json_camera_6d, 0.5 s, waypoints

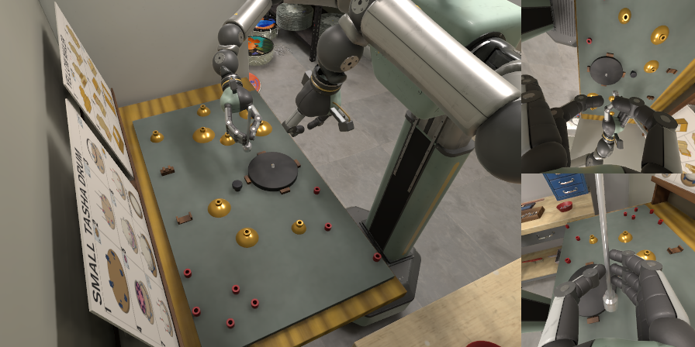R -38 -104 967, 27 93 -24, -96 25 -12, 4, tips 0 -12 145, 23 10 146, 0 10 146, -23 10 147. L 100 -99 792, -14 48 87, -87 36 -34, 11, tips 0 16 129, 23 -100 131, 0 -13 131, -23 -100 131. Base. Camera 1680, 0 -67 -74
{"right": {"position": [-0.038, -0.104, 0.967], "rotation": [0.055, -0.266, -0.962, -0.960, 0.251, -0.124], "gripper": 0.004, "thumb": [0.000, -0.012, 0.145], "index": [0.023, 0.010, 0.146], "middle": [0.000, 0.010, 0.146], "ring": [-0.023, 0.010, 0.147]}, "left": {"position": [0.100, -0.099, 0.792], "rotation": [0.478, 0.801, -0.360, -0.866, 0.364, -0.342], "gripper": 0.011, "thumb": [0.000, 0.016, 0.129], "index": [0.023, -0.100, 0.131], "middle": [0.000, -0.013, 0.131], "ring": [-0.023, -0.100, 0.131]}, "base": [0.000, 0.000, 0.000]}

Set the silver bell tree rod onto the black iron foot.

{"right": {"position": [0.014, -0.114, 0.955], "rotation": [0.020, -0.584, -0.811, -0.925, 0.297, -0.236], "gripper": 0.000, "thumb": [0.000, -0.006, 0.142], "index": [0.023, 0.007, 0.145], "middle": [0.000, 0.007, 0.145], "ring": [-0.023, 0.006, 0.145]}, "left": {"position": [0.100, -0.098, 0.791], "rotation": [0.477, 0.802, -0.360, -0.867, 0.362, -0.343], "gripper": 0.011, "thumb": [0.000, 0.016, 0.129], "index": [0.023, -0.104, 0.128], "middle": [0.000, -0.014, 0.131], "ring": [-0.023, -0.104, 0.128]}, "base": [0.000, -0.001, 0.000]}
